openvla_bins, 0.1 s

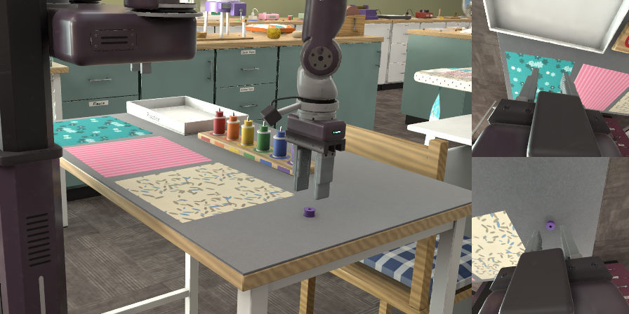R 129 52 1019, -4 96 28, 59 24 -77, 40. L -256 -241 1605, -3 96 28, 59 24 -77, 46. Base. Camera 378, 3 -96 -28

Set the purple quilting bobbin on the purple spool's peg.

128 128 128 128 128 128 108 128 128 128 128 128 128 126 128 128 128
